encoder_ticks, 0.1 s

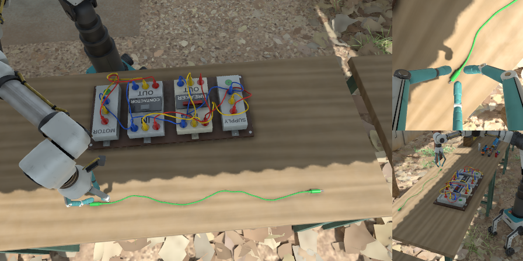R joints 110 40 -121 48 113 -82 44, 717 -509 72, -1 0 -100, 76 -65 -1, 26, tips 0 -19 199, 16 10 200, -17 10 199. Torso joints 281. Base. Camera 1071 -445 876, -30 33 -90, 76 65 -2
3295,2501,667,2589,3335,1118,2547,26,0,-19,199,16,10,200,-17,10,199,281,0,0,2048

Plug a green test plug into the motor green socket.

3270,2493,673,2560,3333,1130,2551,26,0,-20,199,16,10,200,-17,10,199,281,0,0,2048
